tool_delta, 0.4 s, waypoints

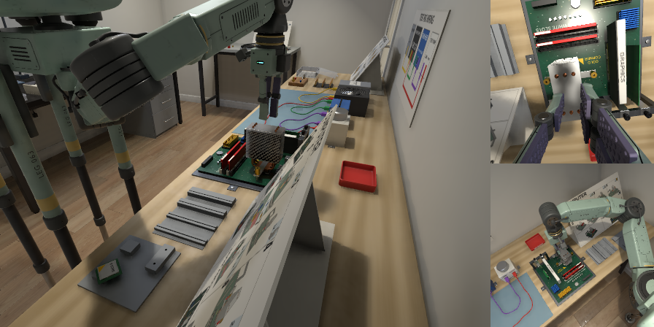R 55 226 644, 0 100 -1, 51 1 86, 20. Base. Camera 410, 0 51 86, 100 -1 0

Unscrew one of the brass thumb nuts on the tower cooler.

R503533504503499567500 B500500500
